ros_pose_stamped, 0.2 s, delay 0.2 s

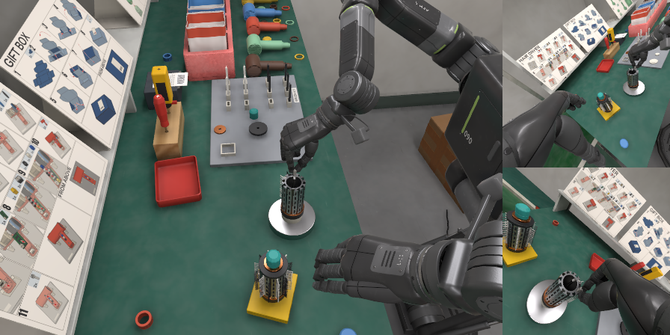R 482 -12 166, 9 1 -100, 99 8 10, 0, tips 16 39 124, 16 52 126, 6 45 63, -10 43 56, -22 42 51. L 436 351 333, -9 -15 -98, -86 50 0, 96, tips 15 12 123, 21 -106 124, 4 -106 125, -13 -107 122, -28 -104 102. Base. Camera 594 593 840, -1 -67 -74, -100 6 -3
right_pose: {position: {x: 0.4824, y: -0.0124, z: 0.1656}, orientation: {x: 0.676, y: 0.735, z: 0.038, w: 0.030}}
right_gripper: {position: 0.0000}
right_thumb: {thumb_x: 0.0162, thumb_y: 0.0394, thumb_z: 0.1244}
right_index: {index_x: 0.0164, index_y: 0.0523, index_z: 0.1259}
right_middle: {middle_x: 0.0063, middle_y: 0.0450, middle_z: 0.0631}
right_ring: {ring_x: -0.0105, ring_y: 0.0429, ring_z: 0.0556}
right_little: {little_x: -0.0221, little_y: 0.0417, little_z: 0.0508}
left_pose: {position: {x: 0.4361, y: 0.3513, z: 0.3331}, orientation: {x: 0.497, y: -0.863, z: 0.044, w: 0.078}}
left_gripper: {position: 0.0960}
left_thumb: {thumb_x: 0.0151, thumb_y: 0.0120, thumb_z: 0.1231}
left_index: {index_x: 0.0211, index_y: -0.1057, index_z: 0.1242}
left_middle: {middle_x: 0.0040, middle_y: -0.1062, middle_z: 0.1253}
left_ring: {ring_x: -0.0125, ring_y: -0.1069, ring_z: 0.1215}
left_little: {little_x: -0.0281, little_y: -0.1044, little_z: 0.1022}
base: {forward: 0.0000, left: 0.0000, turn_left: 0.000}

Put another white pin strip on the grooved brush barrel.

right_pose: {position: {x: 0.4842, y: -0.0123, z: 0.1687}, orientation: {x: 0.651, y: 0.757, z: 0.040, w: 0.029}}
right_thumb: {thumb_x: 0.0161, thumb_y: 0.0371, thumb_z: 0.1244}
right_index: {index_x: 0.0164, index_y: 0.0536, index_z: 0.1259}
right_middle: {middle_x: 0.0063, middle_y: 0.0442, middle_z: 0.0637}
right_ring: {ring_x: -0.0107, ring_y: 0.0432, ring_z: 0.0552}
right_little: {little_x: -0.0216, little_y: 0.0417, little_z: 0.0508}
left_pose: {position: {x: 0.4362, y: 0.3512, z: 0.3331}, orientation: {x: 0.497, y: -0.863, z: 0.044, w: 0.078}}
base: {forward: 0.0000, left: -0.0001, turn_left: 0.000}
